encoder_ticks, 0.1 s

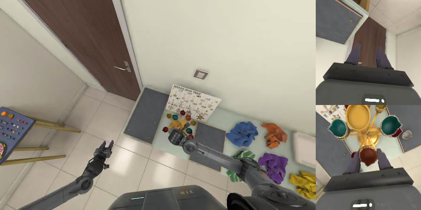R joints 1 34 -58 119 11 -94 -85, 296 -153 268, 22 -22 -95, -70 -71 0, 49. L joints -17 68 -63 110 38 -28 58, 273 361 216, 67 0 -74, 0 100 0, 47. Torso joints 748. Base. Head -6 69. Camera 216 -6 1055, 36 -4 -93, -10 -99 0
2058,2438,1388,3400,2174,973,1082,49,1856,2817,1336,3302,2478,1734,2709,47,748,0,0,2048,1982,2830

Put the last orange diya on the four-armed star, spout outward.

2053,2424,1408,3372,2153,1008,1034,39,1856,2817,1336,3302,2478,1734,2708,47,748,0,0,2048,1984,2830
